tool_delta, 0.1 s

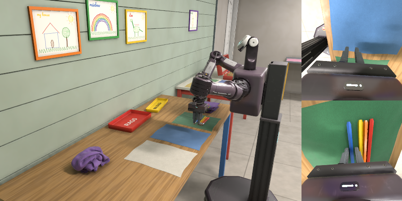R 363 690 1705, 0 100 1, 86 0 -50, 19. L 300 617 1472, 0 100 0, -86 0 50, 19. Base. Camera 1486, 0 31 95, 100 0 0

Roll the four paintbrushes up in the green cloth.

R500500500500500500500 L500500500 B500500500
